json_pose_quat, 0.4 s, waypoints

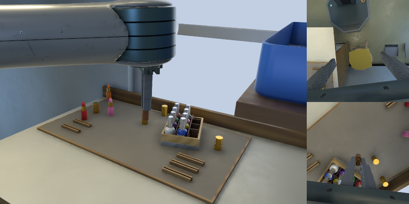R 596 -488 107, 0 0 -100, 81 59 0, 15. L 355 73 325, 0 0 -100, 0 100 0, 128. Base. Camera -109 -792 419, 87 34 -36, 38 -92 3
{"right": {"position": [0.596, -0.488, 0.107], "rotation": [0.001, 0.454, 0.891, 0.001], "gripper": 0.015}, "left": {"position": [0.355, 0.073, 0.325], "rotation": [0.001, 0.001, -1.000, -0.001], "gripper": 0.128}, "base": [0.000, 0.000, 0.000]}

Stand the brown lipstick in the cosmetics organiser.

{"right": {"position": [0.635, -0.595, 0.179], "rotation": [-0.001, 0.508, 0.861, 0.000], "gripper": 0.000}, "left": {"position": [0.354, 0.072, 0.325]}}
